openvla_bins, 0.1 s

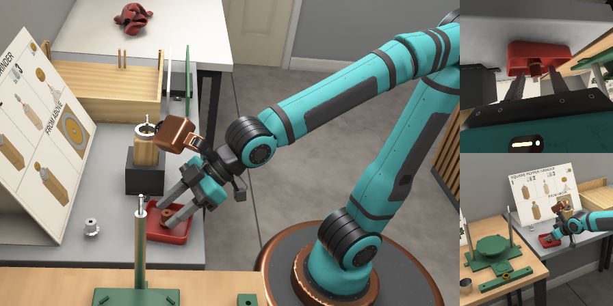R -127 123 987, -75 65 8, 42 57 -71, 48. Camera 724, 12 -81 -58

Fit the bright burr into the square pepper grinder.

130 125 127 128 128 128 111
